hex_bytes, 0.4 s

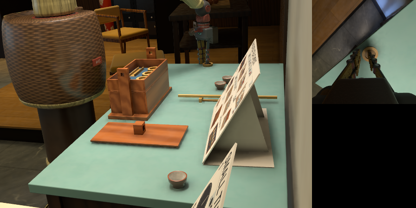R 224 506 1940, 0 100 1, 58 0 -82, 26. Base. Camera 1313, -3 35 93, 100 9 0

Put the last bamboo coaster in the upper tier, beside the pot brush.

800800800800800800F30800800800
